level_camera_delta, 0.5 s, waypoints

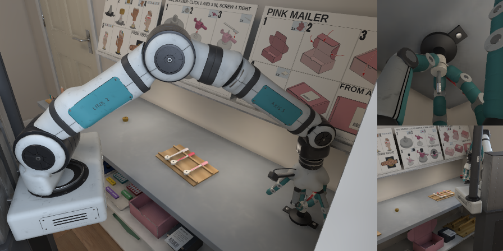R 342 596 589, 10 100 2, 76 -9 64, 17, tips 0 -16 146, 95 -31 143, 9 13 146, -11 14 146, -89 -29 145. Base. Camera 654, 1 50 87, 100 -1 0

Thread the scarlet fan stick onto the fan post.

R499503500500500500505t500497500i501500499m502504500r499503500l498499499 B500500500
